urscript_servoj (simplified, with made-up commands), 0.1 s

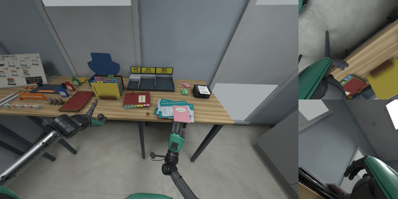R joints -5 4 -29 75 42 70 -45, 465 -135 890, 95 -29 -11, 11 -2 99, 34, tips 15 22 124, 23 71 125, 6 71 125, -10 40 66, -21 39 60. L joints -13 50 -1 134 22 -63 -143, 468 300 1005, 100 0 -9, 9 0 100, 96, tips 15 12 123, 23 -106 124, 6 -106 125, -10 -40 66, -21 -39 60. Torso joints 338. Base. Head 3 38. Camera 104 5 1404, 76 4 -65, 5 -100 0
right: servoj([-0.0819, 0.0777, -0.5060, 1.3041, 0.7298, 1.2182, -0.7891])
right: rq_move(166)
right: set_thumb([0.015, 0.022, 0.124])
right: set_index([0.023, 0.071, 0.125])
right: set_middle([0.006, 0.071, 0.125])
right: set_ring([-0.010, 0.040, 0.066])
right: set_little([-0.021, 0.039, 0.060])
left: servoj([-0.2308, 0.8717, -0.0144, 2.3304, 0.3784, -1.0960, -2.5007])
left: rq_move(0)
left: set_thumb([0.015, 0.012, 0.123])
left: set_index([0.023, -0.106, 0.124])
left: set_middle([0.006, -0.106, 0.125])
left: set_ring([-0.010, -0.040, 0.066])
left: set_little([-0.021, -0.039, 0.060])
set_torso([0.338])
set_base([0.000, 0.000, 0.0000])
set_head([0.0517, 0.6628])

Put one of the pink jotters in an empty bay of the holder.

right: servoj([-0.0111, 0.0904, -0.5165, 1.2384, 0.7699, 1.2176, -0.7752])
right: rq_move(186)
right: set_thumb([0.015, 0.026, 0.124])
right: set_index([0.023, 0.066, 0.125])
right: set_middle([0.006, 0.066, 0.125])
right: set_ring([-0.010, 0.040, 0.067])
left: servoj([-0.2316, 0.8720, -0.0133, 2.3306, 0.3792, -1.0955, -2.5010])
left: set_little([-0.020, -0.039, 0.060])
set_head([0.0546, 0.6619])
